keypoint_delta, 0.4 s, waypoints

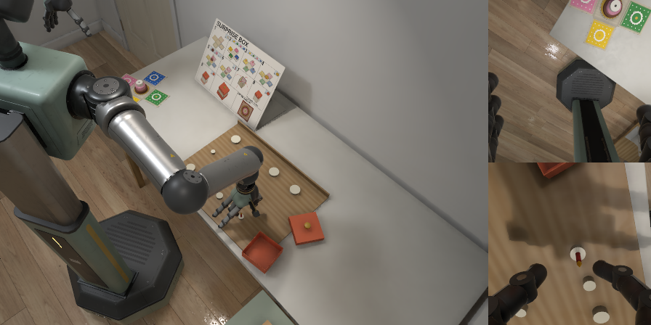R 12 1182 632, -1 100 0, -88 -1 -47, 44, tips 0 -31 145, 23 102 129, 0 30 147, -23 102 129. L -624 855 1192, 0 100 0, 95 0 -31, 126, tips 0 76 145, 23 -74 147, 0 -74 147, -23 -74 147. Base. Camera 1252, 1 82 58, 100 -1 0

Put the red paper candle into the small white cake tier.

R499500501505499502497499497t500500500i500500500m500500500r500500501 L500500500499500500499500500 B500500500
